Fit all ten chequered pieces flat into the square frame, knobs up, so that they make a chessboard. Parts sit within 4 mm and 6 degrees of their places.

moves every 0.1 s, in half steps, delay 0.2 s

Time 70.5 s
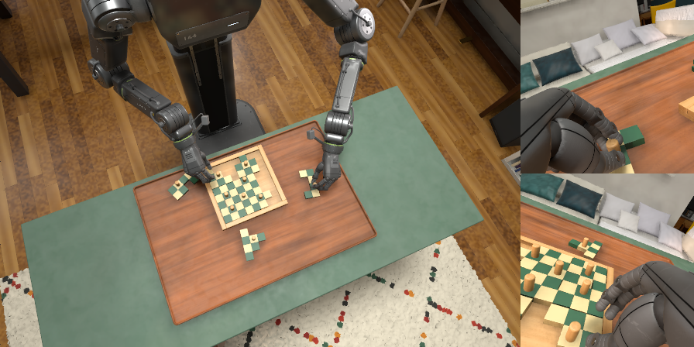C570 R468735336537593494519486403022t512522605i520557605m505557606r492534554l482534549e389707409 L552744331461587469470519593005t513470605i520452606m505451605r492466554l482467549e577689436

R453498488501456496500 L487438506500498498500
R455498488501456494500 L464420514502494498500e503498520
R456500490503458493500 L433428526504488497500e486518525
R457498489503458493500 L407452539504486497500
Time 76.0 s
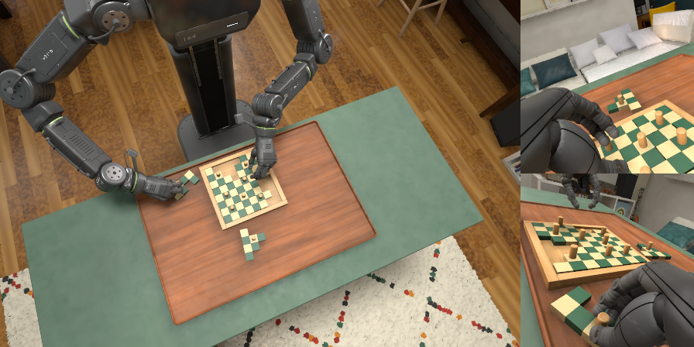C570 R442743330533588534588485455008t513529604i520549605m505550605r492534554l482533548e361674370 L501728334463587467466520592022t512478605i520443606m506443606r492466555l482467550e551708434

R502446502498536502500
R506456499498544502500
R509466494498546502500
R512474490500542500500
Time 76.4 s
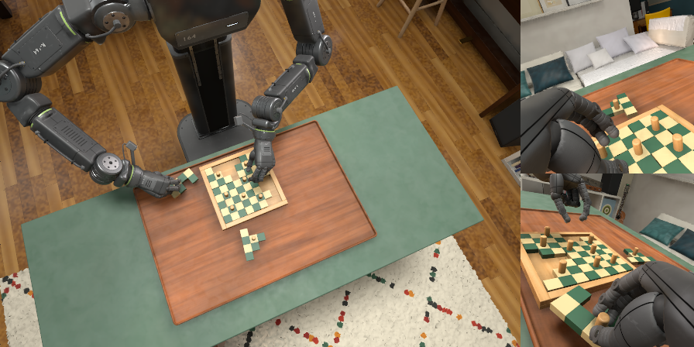C570 R442734329536589528580486441008t513529604i520549605m505550605r492534553l482533548e356663369 L501728333462586467467521592022t512478605i520443606m506443606r492466555l482467550e551708432

R514478489500538498500
R519482493500532498500
R519486493500530498500
R518490487498534500500
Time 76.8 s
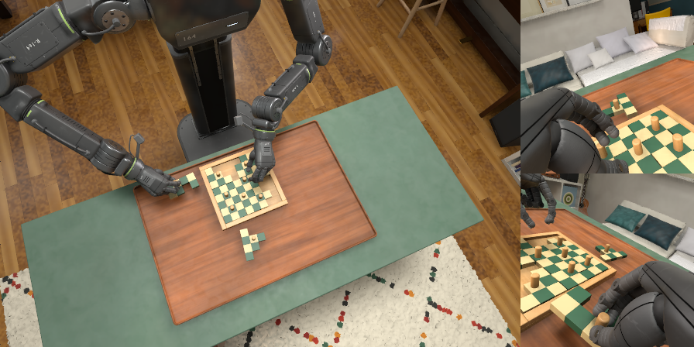C570 R444731327541589519566486426008t513529604i520549605m505550605r492534553l482533548e356657367 L501728333462586467467521592022t512478605i520443606m506443606r492466555l482467550e550708432

R517492479498544500500
R520494474498554502500
R521498470498560502500
R523500470499564504500
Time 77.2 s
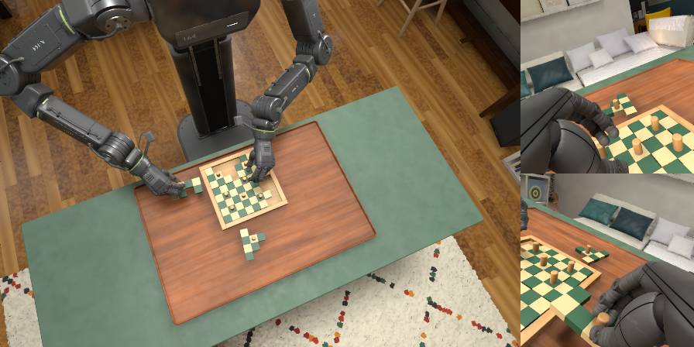C570 R448730324544589510550485414008t513529604i520549605m505550605r492534553l482533548e356667374 L501728333462586467467521592022t512478605i520443606m506443606r492466555l482467550e551708432

R527504471498564502500
R528510473500564502500
R528518477500562502500
R525526483501562504500
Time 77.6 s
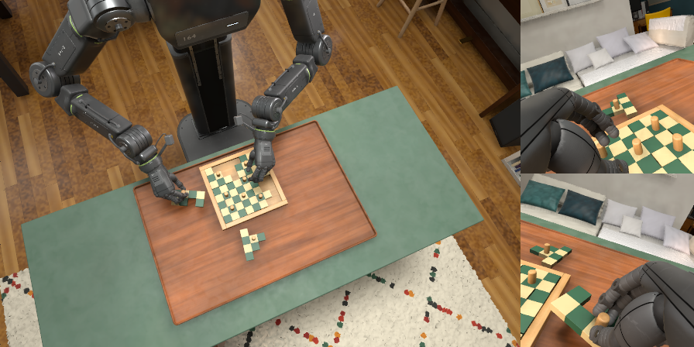C570 R451730318544590494516486402008t513529604i520549605m505550605r492534553l482533548e366690388 L501728333462586467467521592022t512478605i520443606m506443606r492466555l482467550e551708432

R521532490501558504500
R515534495501552504500
R512524500500534502500
R508514501
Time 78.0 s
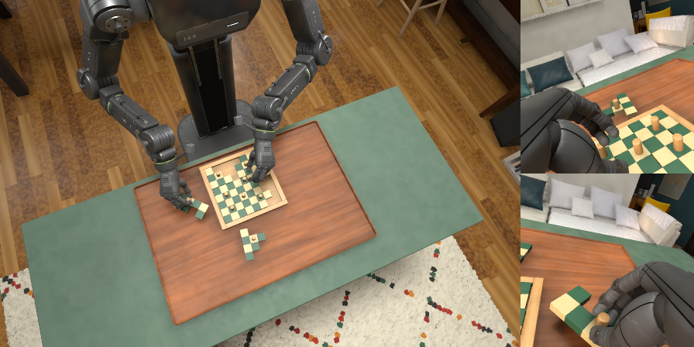C570 R454735315538590480481486403008t513529604i520549605m505550605r492534553l482533548e386707398 L501728333462586467467521592022t512478605i520443606m506443606r492466555l482467550e550708432

hold
hold
hold
hold
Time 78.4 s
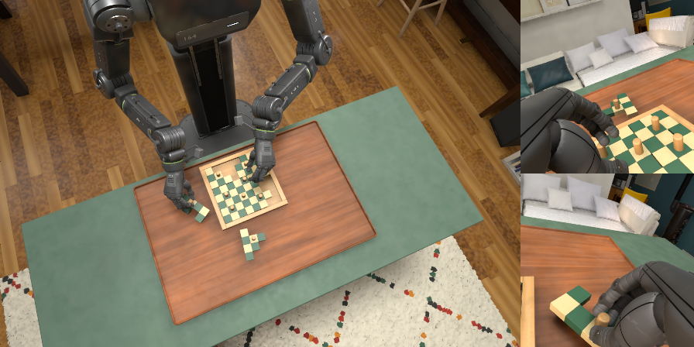C570 R455737314535591476470486406008t513529604i520549605m505550605r492534553l482533548e395711402 L501728333462586467467521592022t512478605i520443606m506443606r492466555l482467550e550708432

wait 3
R500498502
hold
hold
R503510504496500499500
R505520505494500499500
R503528506
R501528504
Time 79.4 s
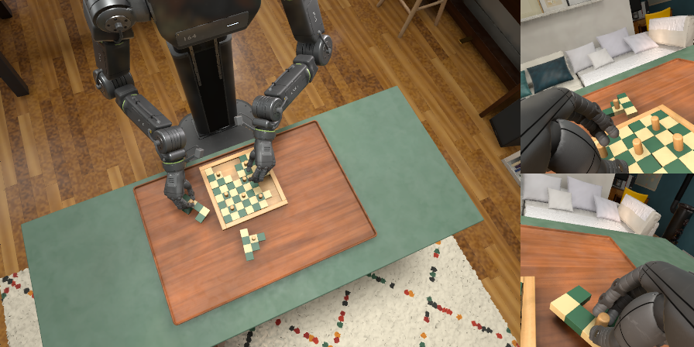C570 R456738314535590475470485406008t513529604i520549605m505550605r492534553l482533548e396711403 L501728333462586467467521592022t512478605i520443606m506443606r492466555l482467550e550708432

R500524502
R500516502
hold
R500504502
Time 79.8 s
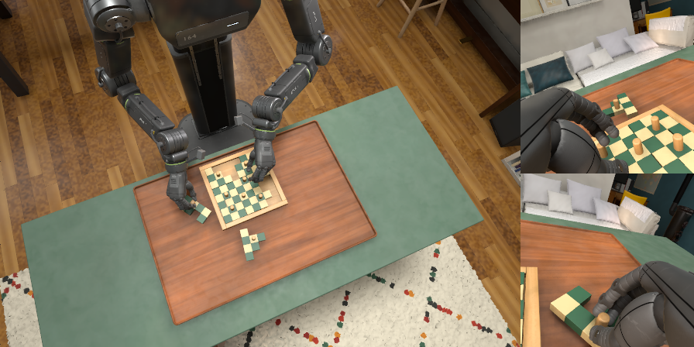C570 R456742314535590474470484406008t513529604i520549605m505550605r492534553l482533548e396711404 L501728333462586467467521592022t512478605i520443606m506443606r492466555l482467550e550708432

hold
hold
hold
Rt500501500
